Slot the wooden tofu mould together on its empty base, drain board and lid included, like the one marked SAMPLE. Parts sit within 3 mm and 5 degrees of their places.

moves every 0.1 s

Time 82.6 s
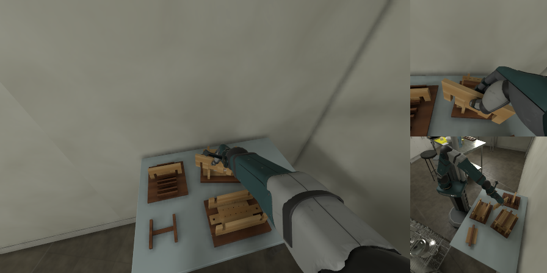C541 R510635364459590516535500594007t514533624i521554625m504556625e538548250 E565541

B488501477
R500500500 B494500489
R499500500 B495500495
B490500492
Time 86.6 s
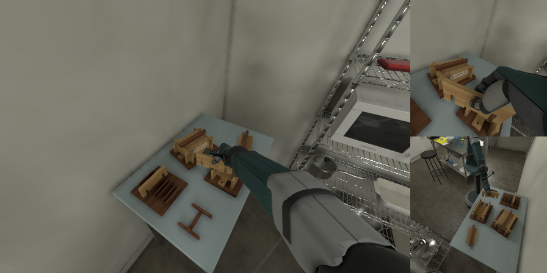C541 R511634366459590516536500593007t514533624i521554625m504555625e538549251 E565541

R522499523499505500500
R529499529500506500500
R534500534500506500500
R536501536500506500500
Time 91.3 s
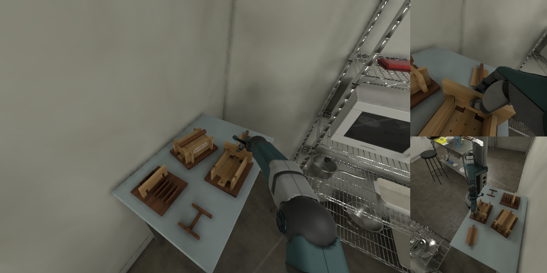C541 R547657404462589524556501583007t515533624i521554625m504555625e549584281 E565541

R501501500
R500501499
hold
hold
hold
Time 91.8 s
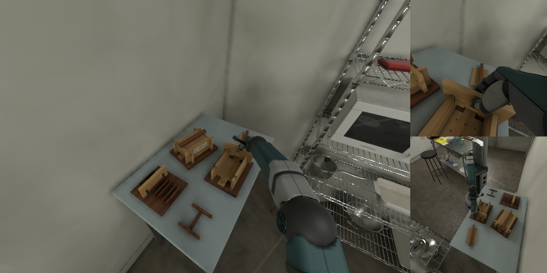C541 R547657403462589524556501583007t515533624i521554625m504555625e549584281 E565541

R500503500
R500507500
R500510500
R500511500
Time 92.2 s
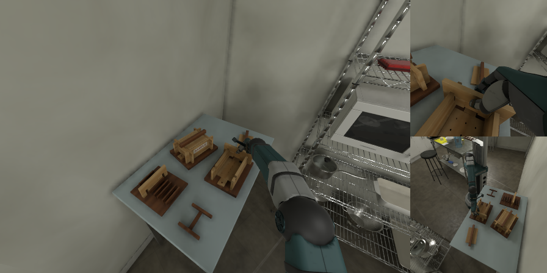C541 R547661403462589524556501583007t515533624i521554625m504555625e549585282 E565541

R500512499
R500513499
R500511500
R500508500
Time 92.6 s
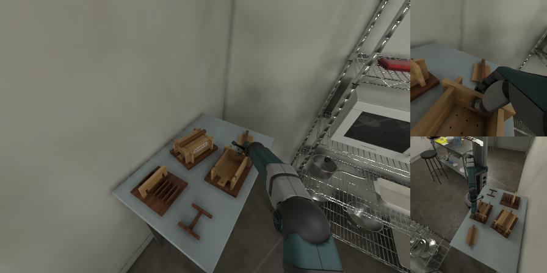C541 R547665403462589524556501583007t515533624i521554625m504555625e549587283 E565541

hold
hold
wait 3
Rt500507498i500494498m500497499
R500500500t499500500i500499500m500499500
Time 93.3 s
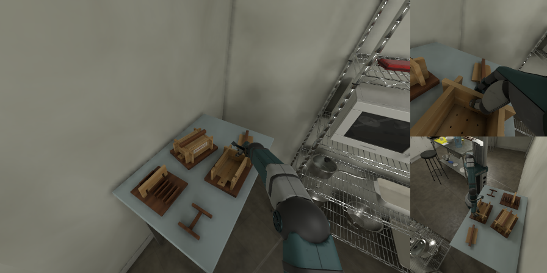C541 R547666403462589524556501583008t514532624i522555626m504556625e549588283 E565541

Rt500498500i500502500m500502500
R500498500t500496500i500504500m500504500
R500493500t501491500i500514500m500511500
R500486500t501491500m500512500
R500476500t501497500i500509500m500508500
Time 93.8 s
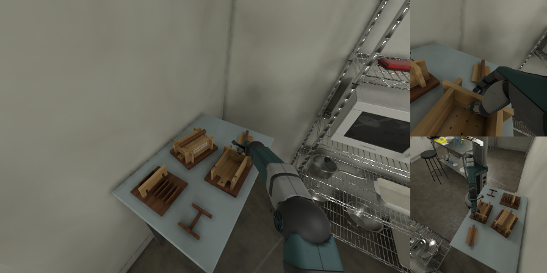C541 R547663403462589524556501583026t515524624i521566626m504565625e549586282 E565541

R499468499t500501500
R492464495499498499500
R482463491499495498500
R470472486499492497500
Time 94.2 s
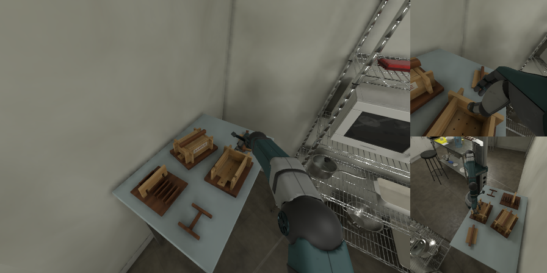C541 R544651402462590523554501584029t515525624i521569626m504568625e548578278 E565541

R460482482499490496500
R455490479498488496500
R453494479498488495500
R452497478498487495500
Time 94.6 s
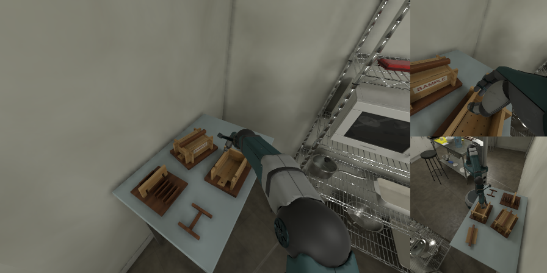C541 R528644394465592516540500591028t515525624i521569626m504568625e541570273 E565541

R453500478498487495500
R453502479499487495500
R455503480499488496500
R460503481499489496500
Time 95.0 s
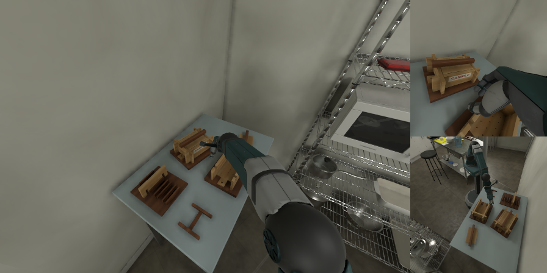C541 R508644384470595508522499598028t515525624i521569626m504568625e534566269 E565541

R465503483499490496500
R471503487499492497500
R477502490499494498500
R484501493499496498500
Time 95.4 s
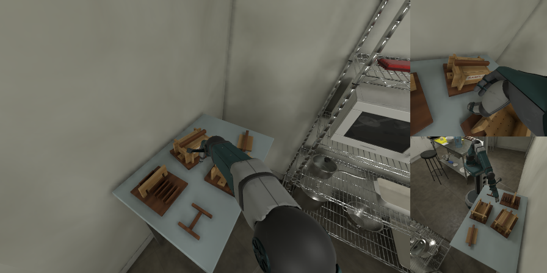C541 R495645378474597503508499600028t515525624i521569626m504568625e529565267 E565541

R489500495500497499500
R495500497
hold
hold
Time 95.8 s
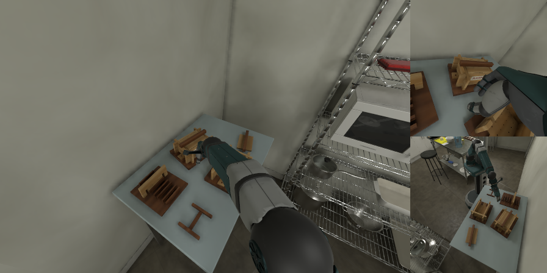C541 R491646376475597502505499600028t515525624i521569626m504568625e528564266 E565541

hold
B502500502
B507500507
B514500515
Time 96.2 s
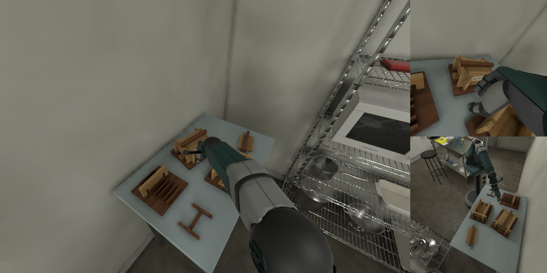C541 R491646376475597502505499600028t515525624i521569626m504568625e528564266 E565541

B522500523
R500500500 B529501530
B536501537
R499500500 B543502543
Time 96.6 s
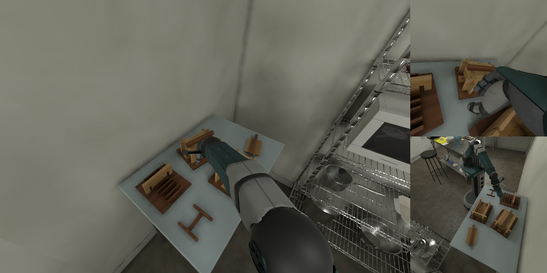C541 R491646376475597502505499600028t515525624i521569626m504568625e528564266 E565541

B549502549
R500500500 B555503555
B559503560
R499500500500499500500 B563504564
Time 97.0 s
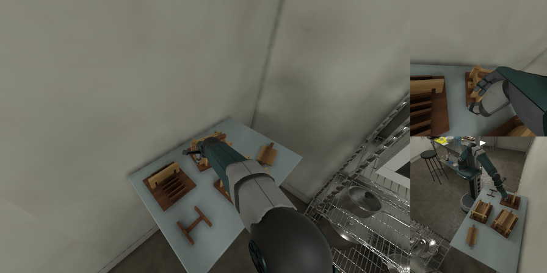C541 R491646376475597502504499600028t515525624i521569626m504568625e527564265 E565541

B566504568
B569504570
R500500500500500500500 B571505572
B571505574
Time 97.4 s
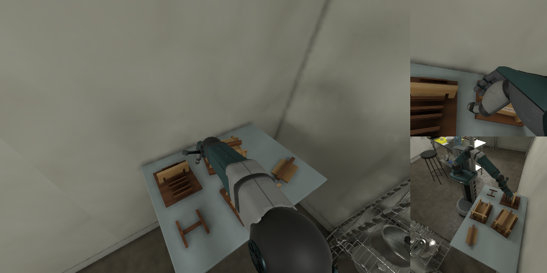C541 R490646376475597502504499600028t515525624i521569626m504568625e526564265 E565541

B572505573
B571505572
B569505570
B567505567
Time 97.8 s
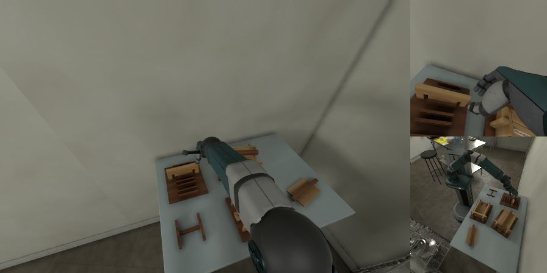C541 R490646376475597502504499600028t515525624i521569626m504568625e526564265 E565541

B563504564
B559504560
B555503555
B550503550
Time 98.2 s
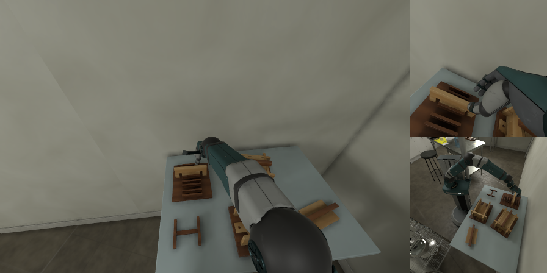C541 R490646376476597502504499600028t515525624i521569626m504568625e527564265 E565541

R501500500 B544502544
B537502538
B530502531
B523501523
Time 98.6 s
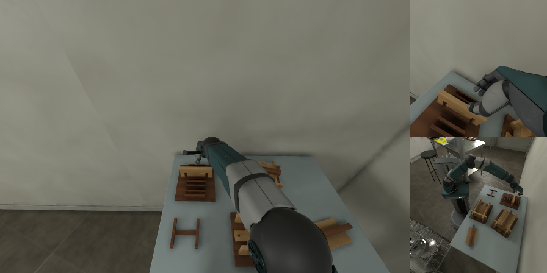C541 R490646376475597502504499600028t515525624i521569626m504568625e528564266 E565541

R500499500 B516501514
R502499500 B509501508
hold
hold
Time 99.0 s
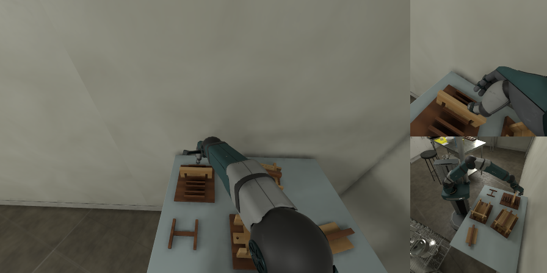C541 R491646376476597502504499600028t515525624i521569626m504568625e528564266 E565541

hold
hold
hold
hold
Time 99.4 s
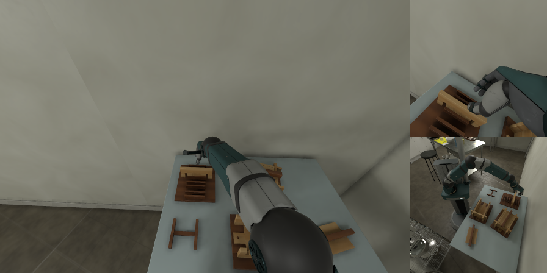C541 R491646376476597502504499600028t515525624i521569626m504568625e528564266 E565541

hold
hold
hold
R498504500
R496509500
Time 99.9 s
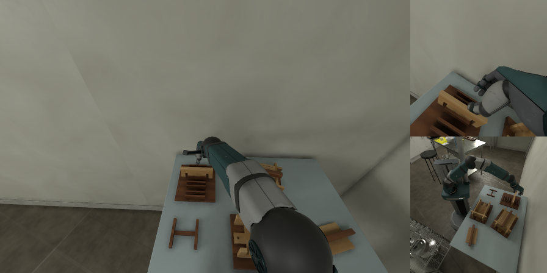C541 R491646376476597502504499600028t515525624i521569626m504568625e528565267 E565541

R494516501
R494521501
R497520501
R499517500500500500500
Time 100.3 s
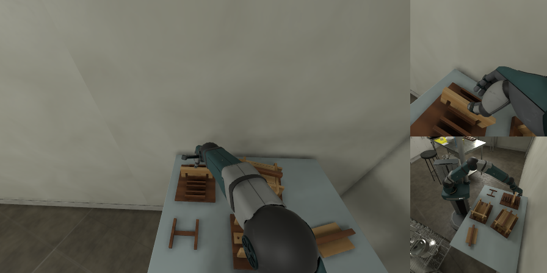C541 R489654376475597501504500600028t515525624i521569626m504568625e527568269 E565541

R500512499
R500508499
hold
hold
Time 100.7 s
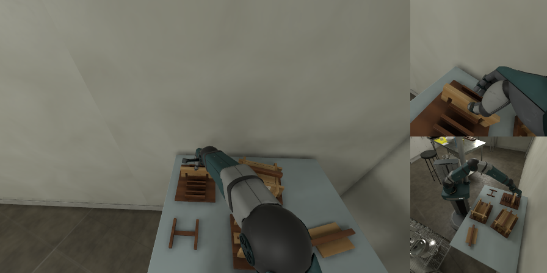C541 R489658376475597501504500600028t515525624i521569626m504568625e526570270 E565541

hold
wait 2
R500504500
R501510500
R501515500
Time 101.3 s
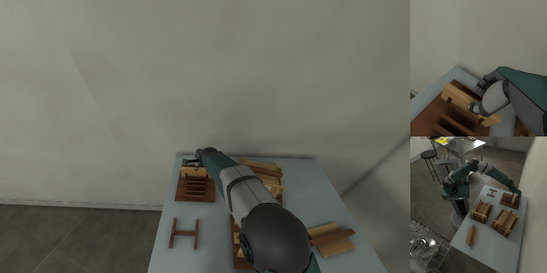C541 R489660376475597501504500600028t515525624i521569626m504568625e526571271 E565541

R500517500
R500517500
R500515500
R500511500
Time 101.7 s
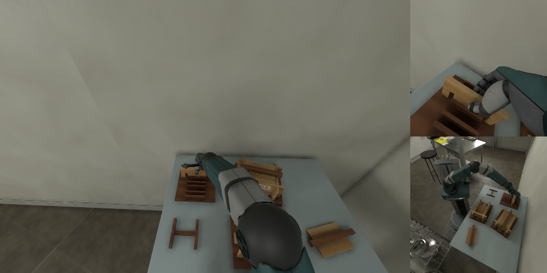C541 R489667377475597501504500600028t515525624i521569626m504568625e526574273 E565541

R500507500
hold
hold
R501500499
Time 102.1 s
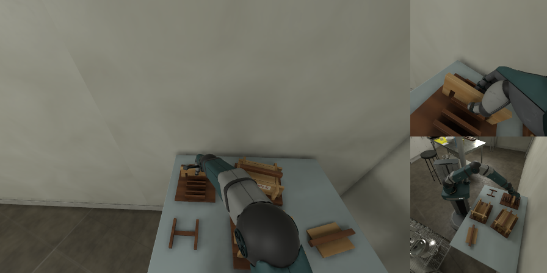C541 R489669377475597501504500600028t515525624i521569626m504568625e525575274 E565541

hold
hold
R500499500
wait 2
Rt500505500i500494500m500495500
hold
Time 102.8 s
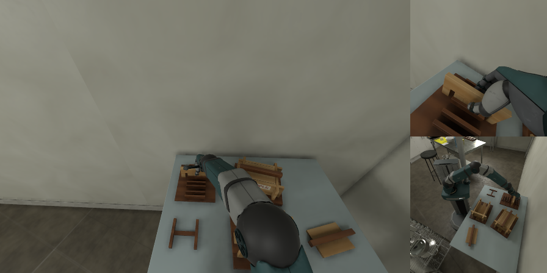C541 R489669376475597501504500600027t515526624i521568626m504567625e526575273 E565541

Rt500505500i500494500m500495500
Rt500504500i500494500m500495500
Rt500504500i500494500m500495500
Rt500504500i500494500m500495500
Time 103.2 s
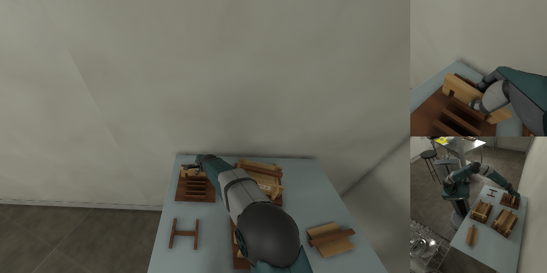C541 R489669376475597501504500600013t515532624i522560626m504560625e526575273 E565541

Rt500504500i500494500m500495500
Rt500499500i500499500m500495500
Rt500501500i499497499m501499500
Rt501509498i499494498m501498499
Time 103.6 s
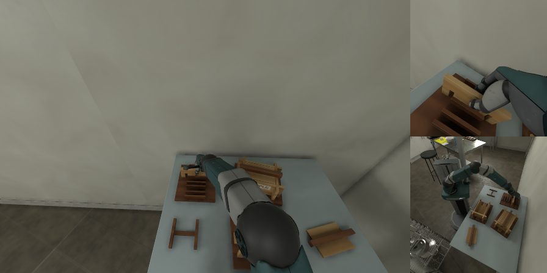C541 R489669377475597501504500600010t515531625i521556626m504556626e526575273 E565541

Rt501516495i499491497m501497498
R500500500500501501500t502519493i499488495m500495497
hold
Rt502518494i499487495m500493497
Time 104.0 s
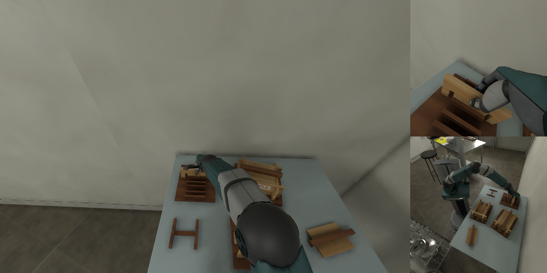C541 R489669377474597501505500600007t515534624i521556626m504557625e526575273 E565541

hold
hold
R500495500
R500489500
R500485499
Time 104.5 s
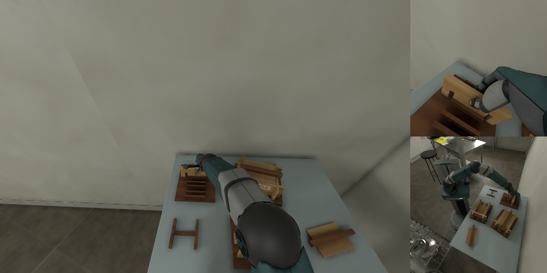C541 R489668377474597502505500600007t515534624i521556626m504556625e526574273 E565541

R500483499
R500478500
R500473500
R500466499
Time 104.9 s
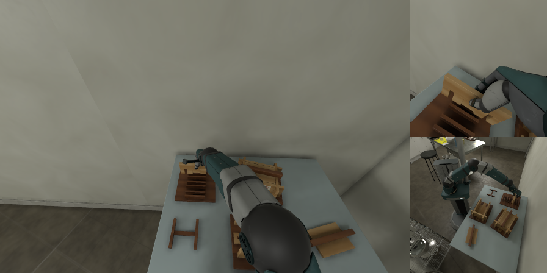C541 R489659376474597502505500600007t515534624i521556626m504556625e527570270 E565541

R500461499
R500462500
R500467500
R500472500
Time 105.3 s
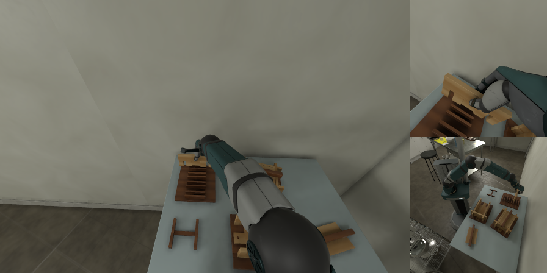C541 R489642377474597502505499600007t515534624i521556626m504556625e528564266 E565541

R500478500
R500485500
R500491500
hold
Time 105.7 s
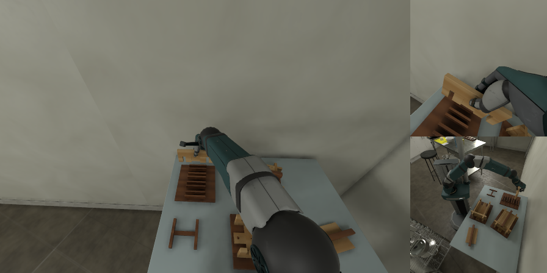C541 R489635377474597502505500600007t515534624i521556626m504556625e528562265 E565541

hold
hold
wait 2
B498500498
B495500494
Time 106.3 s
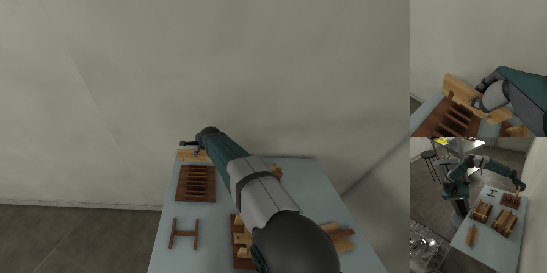C541 R489635377474597502505500600007t515534624i521556626m504556625e528562265 E565541

B489500489
B483500484
B477500482
B471500478
